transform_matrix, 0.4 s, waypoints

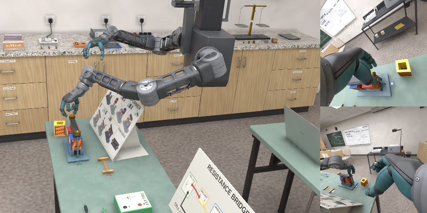R 542 -306 347, 5 72 -69, 95 17 25, 69, tips 15 5 124, 21 88 126, 4 89 125, -12 89 122. L 687 39 162, 3 2 -100, -89 -45 -3, 35, tips 15 -22 124, 24 -71 125, 6 -73 125, -10 -40 66. Base. Camera 689 1808 1024, -23 -88 -42, -97 22 8
right matrix: -0.299 0.953 0.055 0.542 0.674 0.170 0.719 -0.306 0.676 0.252 -0.693 0.347; gripper: 0.069; thumb: 0.015 0.005 0.124; index: 0.021 0.088 0.126; middle: 0.004 0.089 0.125; ring: -0.012 0.089 0.122
left matrix: 0.453 -0.891 0.028 0.687 -0.892 -0.452 0.021 0.039 -0.006 -0.034 -0.999 0.162; gripper: 0.035; thumb: 0.015 -0.022 0.124; index: 0.024 -0.071 0.125; middle: 0.006 -0.073 0.125; ring: -0.010 -0.040 0.066
base: 0.000 0.000 0.000

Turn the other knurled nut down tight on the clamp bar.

right matrix: -0.299 0.953 0.056 0.543 0.672 0.169 0.721 -0.304 0.677 0.253 -0.691 0.347
left matrix: 0.450 -0.892 0.031 0.687 -0.893 -0.450 0.018 0.084 -0.003 -0.036 -0.999 0.162; middle: 0.006 -0.071 0.125; ring: -0.010 -0.040 0.065
